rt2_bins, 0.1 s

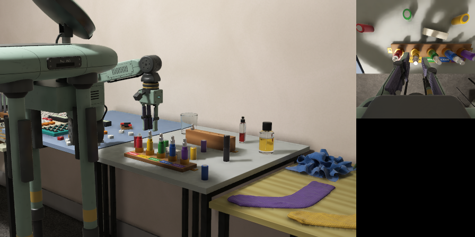R 516 -58 132, 0 0 -100, -9 -100 0, 29. Base. Camera -848 -1199 512, 79 58 -19, 59 -80 0

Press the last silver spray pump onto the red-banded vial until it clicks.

0 142 128 133 128 128 128 193 128 128 128
